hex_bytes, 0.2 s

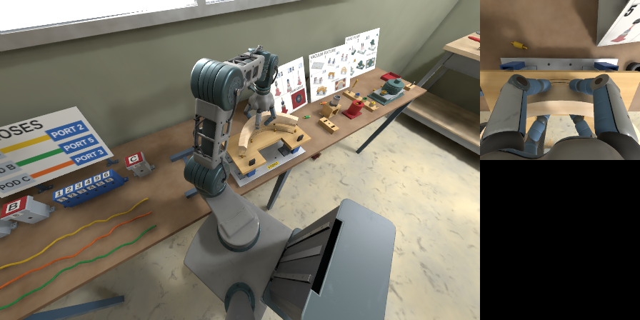R 93 532 598, 1 100 0, 97 -1 -24, 50, tips 0 -36 157, 36 0 157, 0 33 157, -34 0 157. Base. Head -55 55. Camera 1546, 0 82 57, 100 0 0

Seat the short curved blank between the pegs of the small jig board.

7FC8098C97FB802818C8A800800800800800800800800800800800800800800800800800
